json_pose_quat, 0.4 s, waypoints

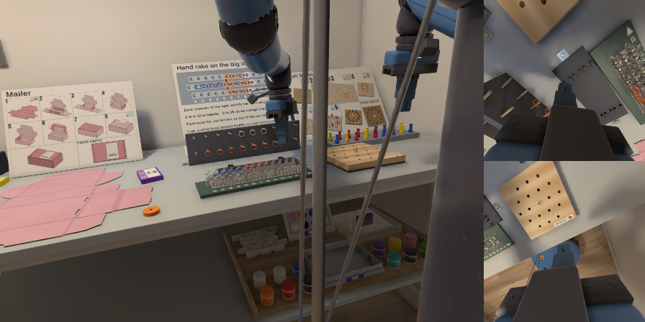R 435 -187 164, 14 0 -99, 0 -100 0, 2. L 587 79 66, -3 -4 -100, -83 55 0, 1. Base. Camera -223 172 250, 96 4 -28, 2 -100 -8
{"right": {"position": [0.435, -0.187, 0.164], "rotation": [0.001, 0.998, 0.002, 0.070], "gripper": 0.002}, "left": {"position": [0.587, 0.079, 0.066], "rotation": [0.022, 0.472, -0.881, 0.013], "gripper": 0.001}, "base": [0.000, 0.000, 0.000]}

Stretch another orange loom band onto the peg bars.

{"right": {"rotation": [0.001, 0.998, 0.002, 0.071], "gripper": 0.006}, "left": {"position": [0.460, 0.167, 0.082], "rotation": [0.104, 0.469, -0.875, 0.057], "gripper": 0.005}}
